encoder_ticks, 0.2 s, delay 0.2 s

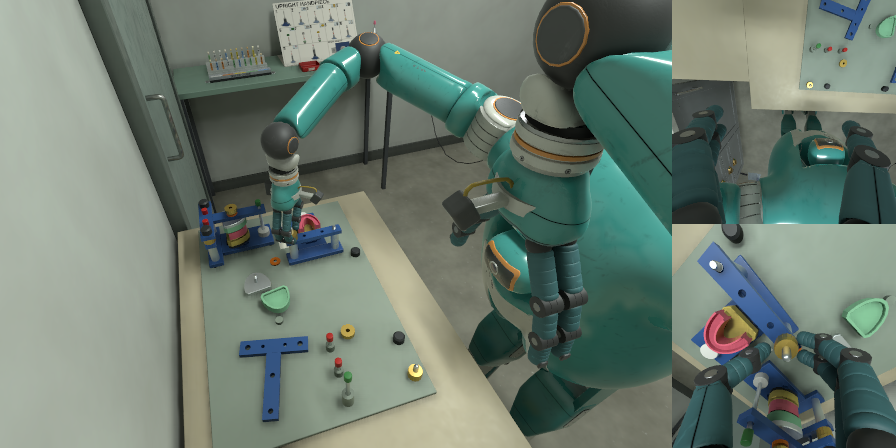R joints 112 84 -101 104 103 -73 -16, 479 -330 105, 0 0 -100, 57 82 0, 28, tips 0 -23 146, 12 22 147, -12 22 147. L joints 128 66 -54 106 -51 115 -7, 343 146 406, 0 0 -100, 0 -100 0, 126, tips 0 75 145, 12 -74 147, -12 -74 147. Torso joints 443. Base. Camera 565 336 707, -21 -72 -66, -95 30 -2
3323,3004,902,3233,3224,1221,1870,28,0,-23,146,12,22,147,-12,22,147,3506,2796,1430,3257,1467,3360,1973,126,0,75,145,12,-74,147,-12,-74,147,443,0,0,2048

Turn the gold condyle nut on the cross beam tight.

3298,3001,930,3224,3219,1210,1274,29,0,-22,146,12,22,147,-12,22,147,3503,2796,1429,3257,1466,3359,1972,126,0,75,145,12,-74,147,-12,-74,147,443,0,0,2048
